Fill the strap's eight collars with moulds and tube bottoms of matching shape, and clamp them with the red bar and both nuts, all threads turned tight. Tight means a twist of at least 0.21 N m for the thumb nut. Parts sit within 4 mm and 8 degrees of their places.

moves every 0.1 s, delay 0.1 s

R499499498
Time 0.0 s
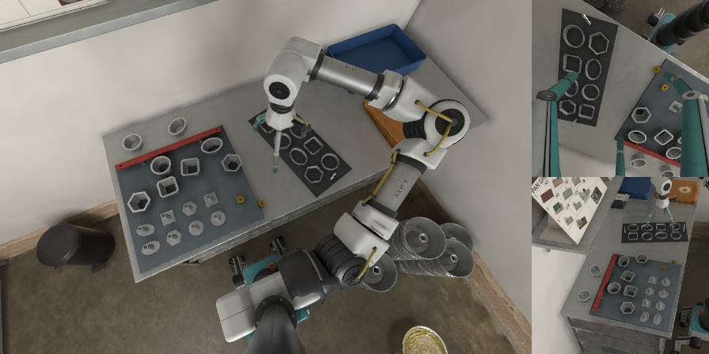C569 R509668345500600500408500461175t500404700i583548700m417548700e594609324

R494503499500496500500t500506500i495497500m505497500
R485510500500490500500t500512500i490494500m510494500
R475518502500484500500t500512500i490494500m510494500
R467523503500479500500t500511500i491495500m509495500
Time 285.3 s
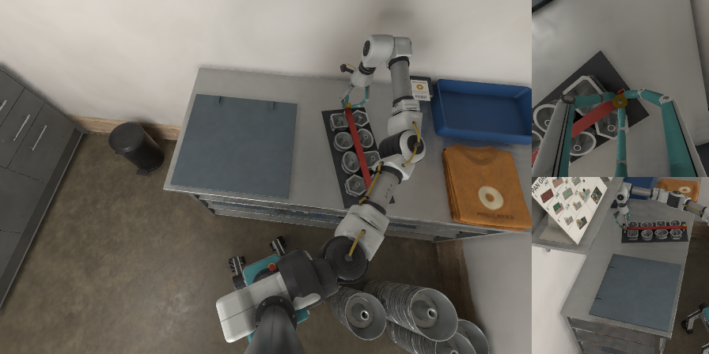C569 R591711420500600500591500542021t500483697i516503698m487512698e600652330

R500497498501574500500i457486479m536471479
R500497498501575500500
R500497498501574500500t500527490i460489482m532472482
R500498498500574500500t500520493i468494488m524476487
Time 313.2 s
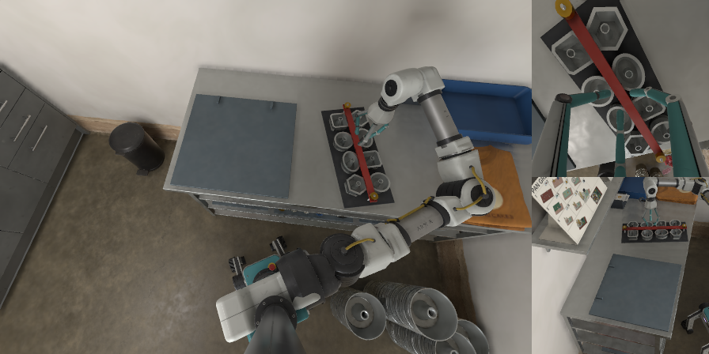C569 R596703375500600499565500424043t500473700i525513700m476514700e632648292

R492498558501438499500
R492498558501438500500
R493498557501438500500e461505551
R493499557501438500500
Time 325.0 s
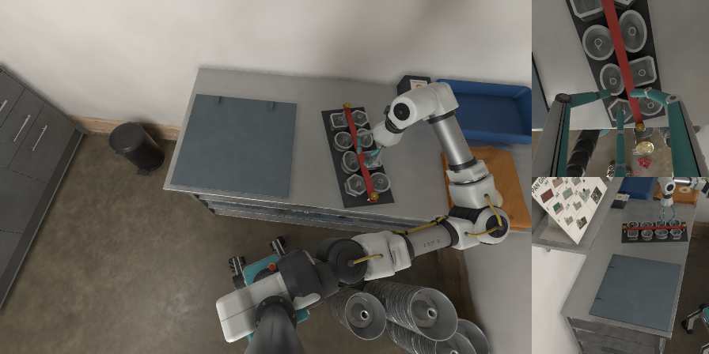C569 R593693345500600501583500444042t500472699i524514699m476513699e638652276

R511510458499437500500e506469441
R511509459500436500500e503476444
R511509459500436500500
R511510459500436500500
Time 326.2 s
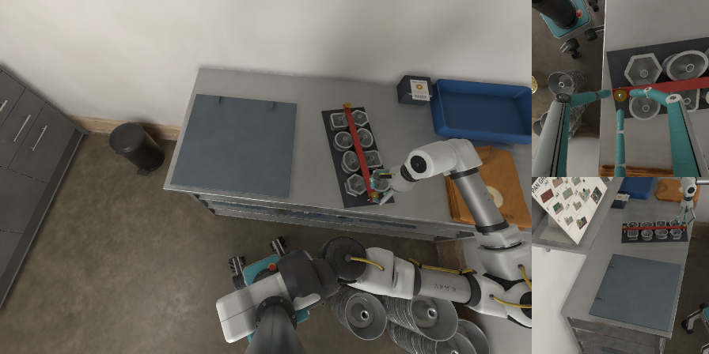C569 R602702313500600501551499586042t500472699i524514699m476513699e639645233

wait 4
R499499500
R499499501
hold
hold
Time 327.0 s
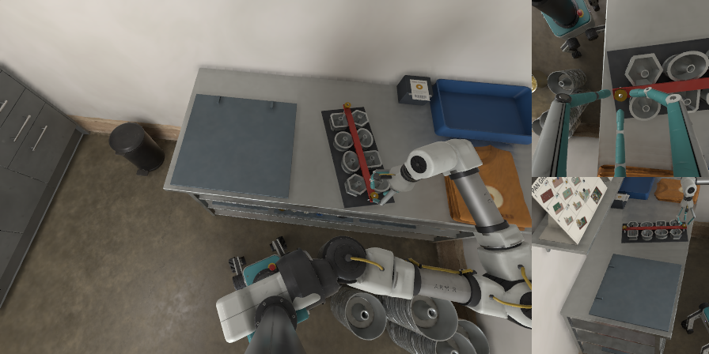C569 R603703313500600501551500586042t500472699i524514699m476513699e638645233

hold
hold
R500508499
R502518500
R502524500
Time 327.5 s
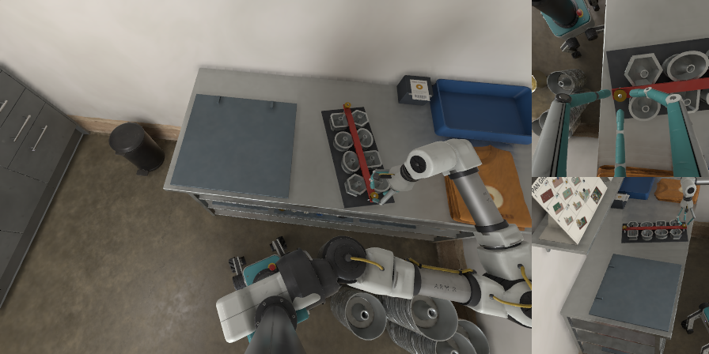C569 R603704313500600501551499586042t500472699i524514699m476513699e639645233

R501524500
R500516499
R499508499500500500500
hold
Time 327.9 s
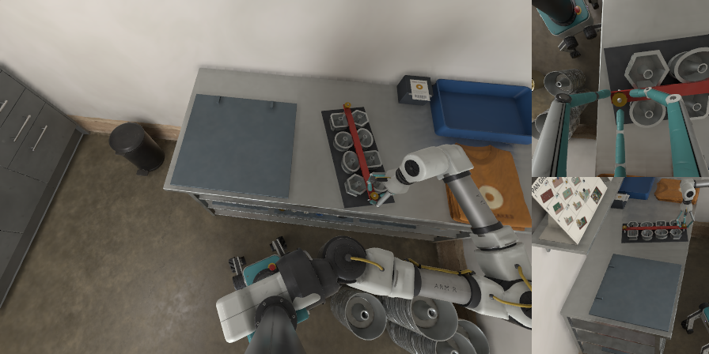C569 R603711313500600500551500586042t500472699i524514699m476513699e638646232

hold
hold
R499499500t500503500i498499500m502499500e501505500
R500500500t500508500i493496500m507496500
Rt500512500i490495500m510494500
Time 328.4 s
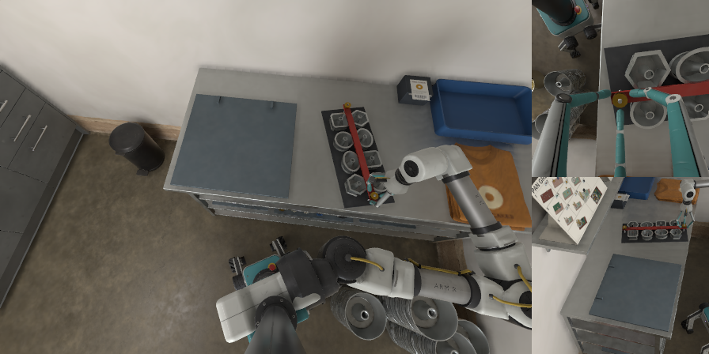C569 R603711313500600500551500586040t500474699i523513699m477513699e638646232

Rt500512500i490495500m510494500
Rt500503499i498499499m503498499
Rt500515493i483490492m518490491
Rt500527487i468481483m533481482
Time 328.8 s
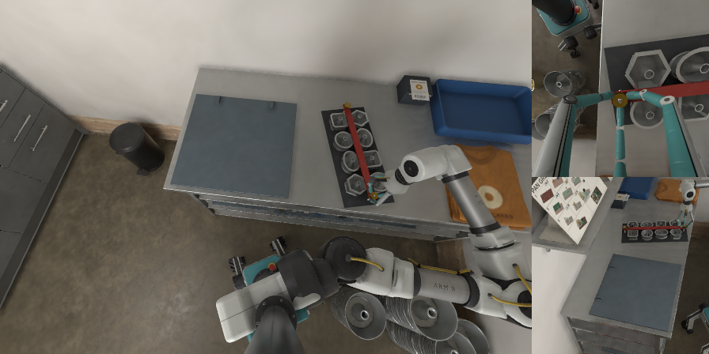C569 R603712314500600500551500586026t500480700i516510699m484509700e638647232

R499498500500502500500t500526490i471483486m530483485
R499498500500512500500t500526490i469482485m531483485
R499498500500522500500t500529489i465480482m534481483
R499498500500528500500t500532487i461478479m538478480
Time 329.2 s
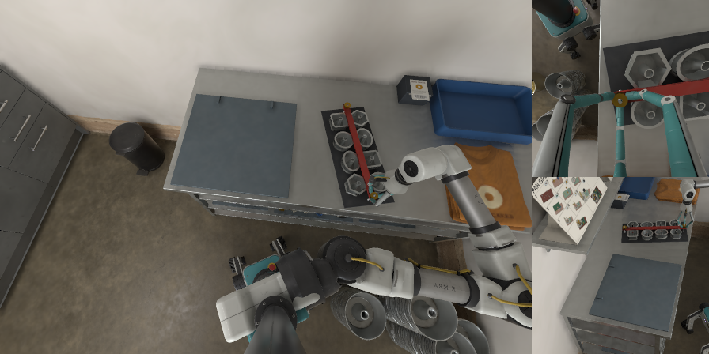C569 R603712314500600500555500583022t500481698i516508698m486508698e638647232

R498497500500530500500m536477480e500498500
R498497501500529500500i458480478m534476480
R498497502501528500500i457483479m531474481
R499498501500520500500i456485478m532472480
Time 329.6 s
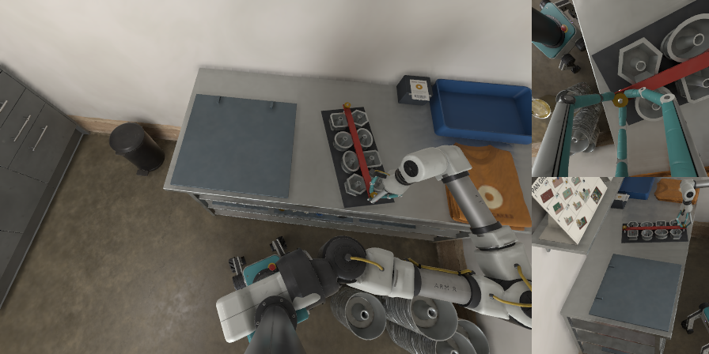C569 R603712313500600500578500563022t500482698i517504698m489512698e638646232

R499498500501512500500t500528489i461490483m528472483
Rt500531487i457489479m531468479
Ri456490479m530467479
Ri456491479m530466479
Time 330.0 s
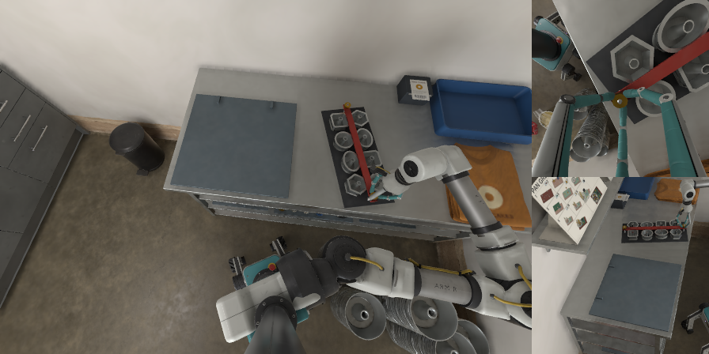C569 R603712313500600500585500552021t500482697i517502698m489513698e638645232

Ri456492479m529465479
R500497500500503500500i455493480m529464479
R500497500500513500500
R500497500500523500500i455495479m529462478e500500501
R500497500500522500500
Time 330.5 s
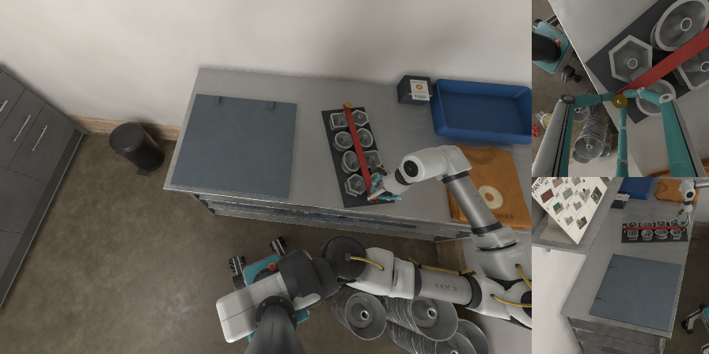C569 R603712314500600500588500547021t500482697i516502697m489513698e638645231

Rt501531488i454497480m527460478
R500497499500508500500t501531488i454498480m527459478
Rt501531488i454499480m527458478
Rt501531487i454500480m527458477
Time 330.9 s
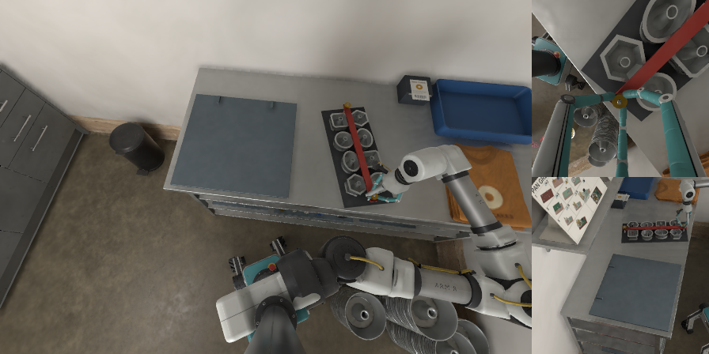C569 R603712314500600500594500533021t500482697i515502697m488513698e638645232

Rt501531487i454501480m527457477
hold
Rt501531488i454502480m527456477
hold
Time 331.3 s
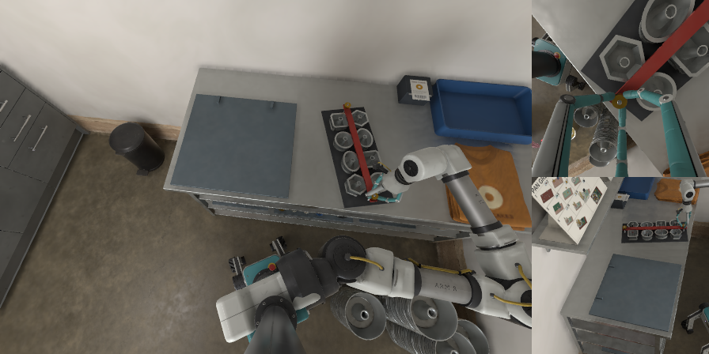C569 R603712314500600500595500532021t500482697i515503697m487512698e638645232

Rt501531488i454503480m527455476
R500498498500506500500t501531488m526454476
R500498498500516499500t501531488i454504480
R500498498500520499500t501530488
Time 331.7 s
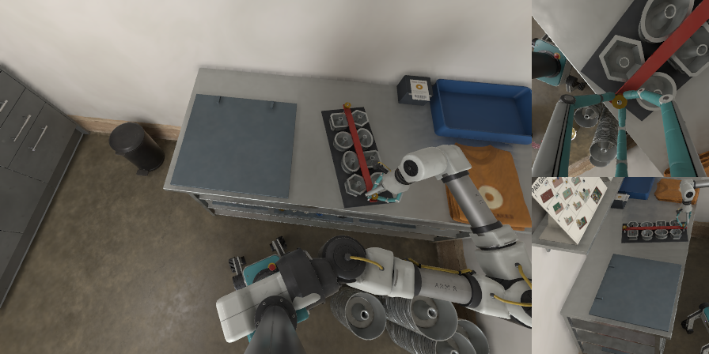C569 R603712314500600500595500530021t500483697i515504697m487512698e638645232

R500497498500517500500t501530488m527455476
Rt501530488
Rt501530488
Rt501530488
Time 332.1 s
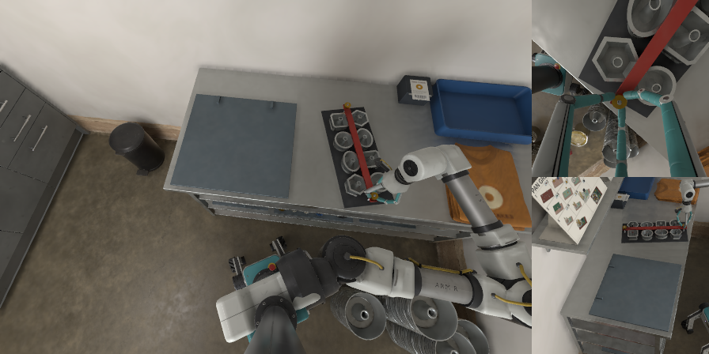C569 R603712314500600500599500515021t500483697i514504697m486512698e638644232

Rt501530488i454504480
Rt501530488
R500497498500509500500t501530488
R500498498500522500500t501530488e500500499
R500497498500527500500t501530488
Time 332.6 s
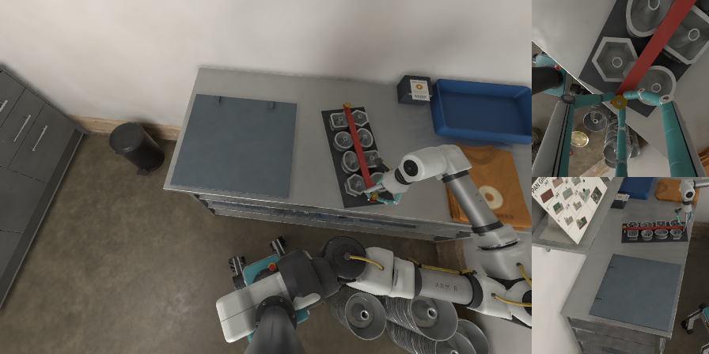C569 R603712314500600500599500514021t500483697i514504697m486512698e638643232

R500497498500522500500t501530488
Rt501530488
Rt501529489i454503480m531459476
Rt501529489
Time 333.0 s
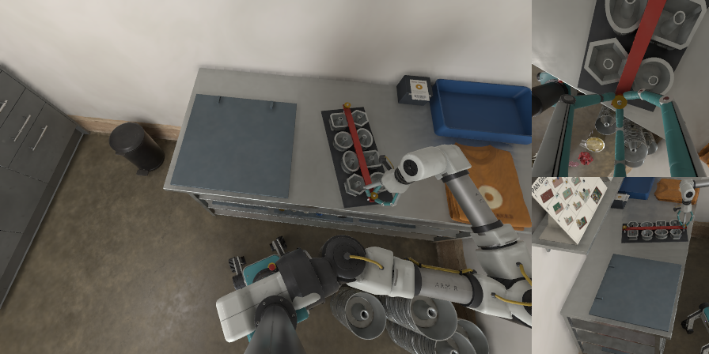C569 R603712314500600500600500492021t500483697i514505697m483508698e638643232

Rt501529489
Rt501529489
R499498498500510500500t501529489
R499498498500523500500t501529489
R499497498500529499500e500498498
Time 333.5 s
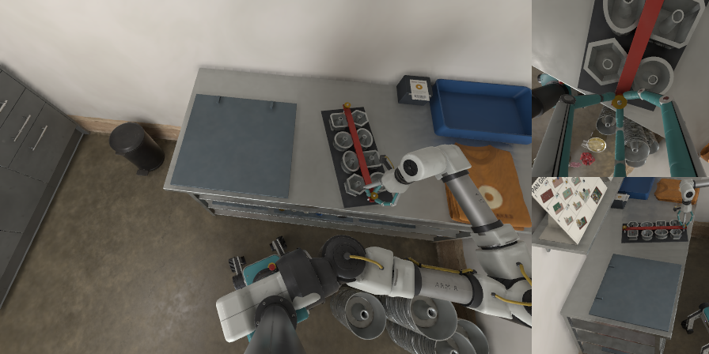C569 R603712314500600500599500490021t500483697i514504697m483509698e638643232

hold
R499497498501514500500t501529488m529456475
Rt501529488
Rt501529488m528454475
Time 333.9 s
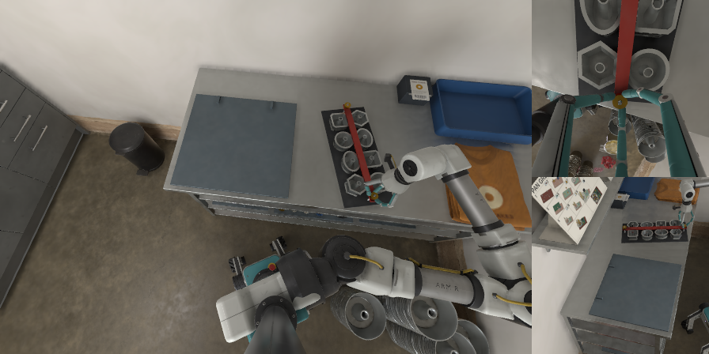C569 R603712313500600500595500468022t500483697i516501697m486513698e638642231

R500497499t501529489
Rt501529489
R500497499500507500500t501529489
R500497499500516499500t501529489
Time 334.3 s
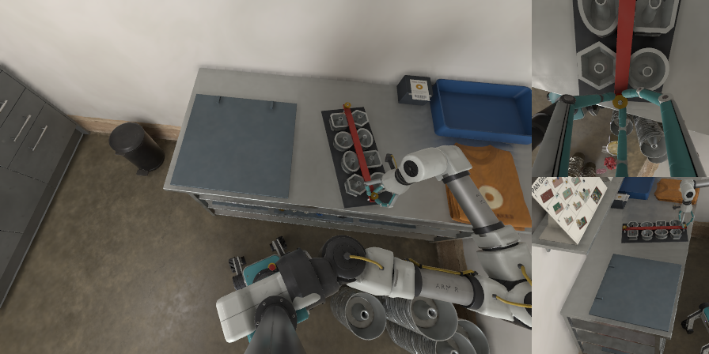C569 R603712313500600500594500466022t500483697i516501697m487513698e638643231

R500497499500520499500t501529489
Rt501529489
Rt501528489i456510482
Rt501528489i458511482
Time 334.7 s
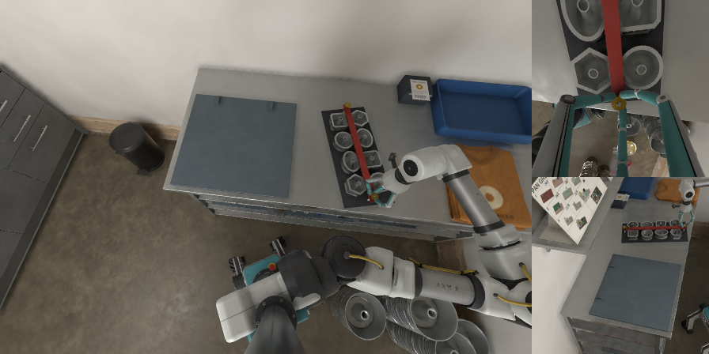C569 R603712314500600500588500452019t500484697i512498696m486514698e637641231

Rt501528489
Rt501528489
Rt501528489
Rt501514495i480499492m516474490
Rt500501500i499500500m500500501
Rt500499500i501501500m500501500
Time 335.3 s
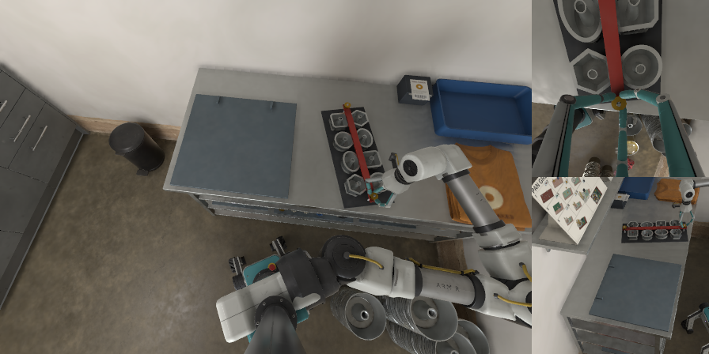C569 R603712314501600500587500450021t500483697i513497696m486515698e637641231

Rt500499500i500502500m498500500
Rt500499499i500502499m497500499
Rt500498500i500503500m497500500
R499493498t500495500i502506500m495501500
